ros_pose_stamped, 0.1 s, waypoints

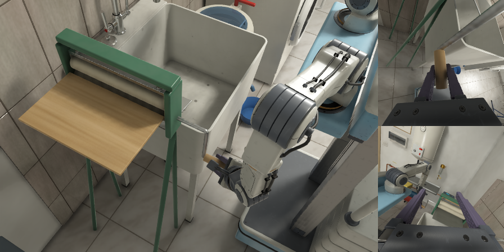R 596 -65 792, -16 98 -7, 93 17 32, 80. L 476 372 279, 55 -49 -67, 0 -81 59, 26. Camera 326 888 1185, 26 -53 -81, -87 -49 3
right_pose: {position: {x: 0.5963, y: -0.0649, z: 0.7922}, orientation: {x: -0.377, y: -0.627, z: -0.521, w: 0.440}}
right_gripper: {position: 0.0800}
left_pose: {position: {x: 0.4760, y: 0.3720, z: 0.2787}, orientation: {x: 0.910, y: 0.090, z: 0.274, w: 0.298}}
left_gripper: {position: 0.0260}

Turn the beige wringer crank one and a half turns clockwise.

right_pose: {position: {x: 0.5967, y: -0.0646, z: 0.7922}, orientation: {x: -0.377, y: -0.627, z: -0.521, w: 0.440}}
left_pose: {position: {x: 0.4749, y: 0.3751, z: 0.2796}, orientation: {x: 0.907, y: 0.092, z: 0.275, w: 0.305}}
left_gripper: {position: 0.0659}
